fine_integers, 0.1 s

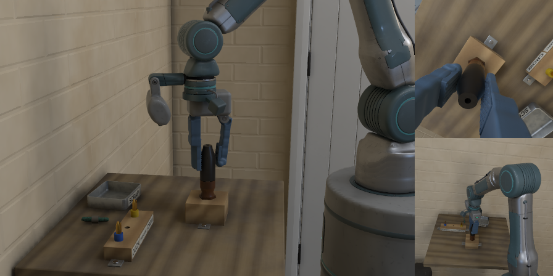R 361 317 120, 0 0 -100, 79 61 0, 30. Camera -118 1258 449, 43 -87 -25, -90 -44 0
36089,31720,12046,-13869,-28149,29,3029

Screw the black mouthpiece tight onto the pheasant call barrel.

36408,30922,12011,-21088,-23232,35,101
